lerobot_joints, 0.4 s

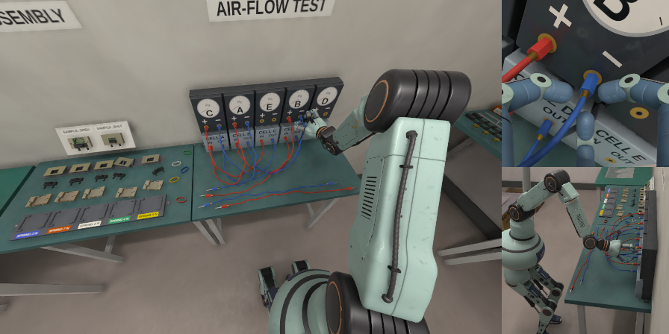R joints 24 38 105 138 51 -72, 658 -168 163, 94 13 -31, 16 -98 7, 27, tips 0 -22 133, 19 11 133, -19 11 132. Torso joints 254. Base. Head -10 54. Camera 46 197 693, 58 -10 -81, -17 -98 0
{"j1.pos": 23.9, "j2.pos": 38.4, "j3.pos": 105.1, "j4.pos": 138.2, "j5.pos": 51.1, "j6.pos": -72.1, "grip.pos": 19, "thumb_x.pos": 0.0, "thumb_y.pos": -21.8, "thumb_z.pos": 132.5, "index_x.pos": 18.6, "index_y.pos": 11.0, "index_z.pos": 133.0, "middle_x.pos": -18.6, "middle_y.pos": 10.9, "middle_z.pos": 132.5, "t1.pos": 254.0, "forward.pos": 0.0, "left.pos": 0.0, "turn_left.pos": 0.0, "pan.pos": -10.0, "tilt.pos": 54.0}

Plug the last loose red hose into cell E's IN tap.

{"j1.pos": 24.6, "j2.pos": 31.7, "j3.pos": 109.8, "j4.pos": 137.0, "j5.pos": 49.1, "j6.pos": -69.9, "grip.pos": 19, "thumb_x.pos": 0.0, "thumb_y.pos": -22.3, "thumb_z.pos": 132.9, "index_x.pos": 18.6, "index_y.pos": 11.1, "index_z.pos": 133.0, "middle_x.pos": -19.3, "middle_y.pos": 11.4, "middle_z.pos": 132.6, "t1.pos": 254.0, "forward.pos": 0.0, "left.pos": 0.0, "turn_left.pos": 0.0, "pan.pos": -10.1, "tilt.pos": 53.9}
